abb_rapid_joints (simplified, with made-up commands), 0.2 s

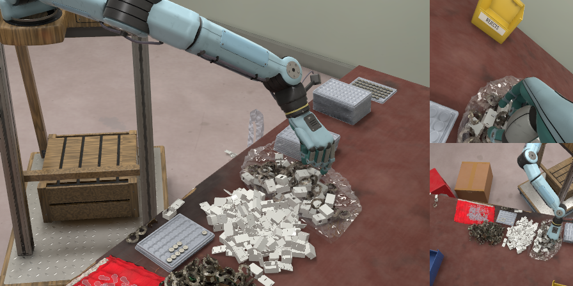R joints -35 82 55 75 65 -50 -90, 599 622 56, -1 0 -100, 79 62 0, 22, tips 15 21 124, 15 73 125, 7 43 74, -10 40 65, -21 39 59. Torso joints 647. Camera 1724 239 901, -82 10 -56, 11 99 1
MoveAbsJ [-34.8,81.6,54.5,74.8,65.5,-49.7,-89.8], v10, fine, tool0;
g_MoveTo 22.1;
Set_thumb [15.1,20.8,124.1];
Set_index [14.9,72.9,125.4];
Set_middle [6.6,42.9,73.6];
Set_ring [-9.7,40.5,65.4];
Set_little [-21.3,38.8,58.8];
Set_torso [646.6];

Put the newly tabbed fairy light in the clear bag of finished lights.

MoveAbsJ [-32.6,76.7,57.1,80.4,67.9,-52.6,-90.0], v200, fine, tool0;
g_MoveTo 22.3;
Set_thumb [14.3,20.8,124.1];
Set_index [14.9,72.8,125.4];
Set_middle [6.5,42.8,73.8];
Set_ring [-9.7,40.5,65.7];
Set_little [-20.8,38.6,58.9];
